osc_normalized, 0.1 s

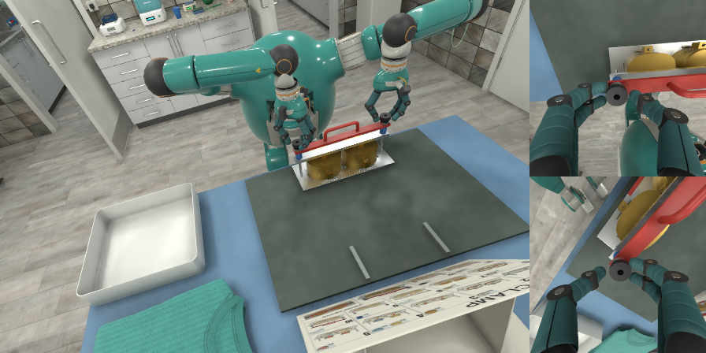R 399 -13 168, 3 2 -100, 59 81 3, 32, tips 0 -26 146, 12 24 147, -12 24 146. L 352 255 167, -1 -2 -100, 5 -100 2, 32, tips 0 25 146, 12 -24 147, -12 -24 147. Base. Camera 1050 -49 686, -71 -8 -70, 6 98 -18

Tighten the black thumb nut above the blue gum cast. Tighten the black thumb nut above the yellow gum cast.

[0.000, 0.000, 0.000, -0.003, -0.008, 0.327, 0.49, 0.000, 0.000, 0.000, 0.000, 0.000, 0.000, 0.000, 0.000, 0.000, 0.000, 0.000, 0.000, -0.002, -0.002, 0.328, 0.50, 0.000, 0.000, 0.000, 0.000, 0.000, 0.000, 0.000, 0.000, 0.000, 0.000, 0.000, 0.000]
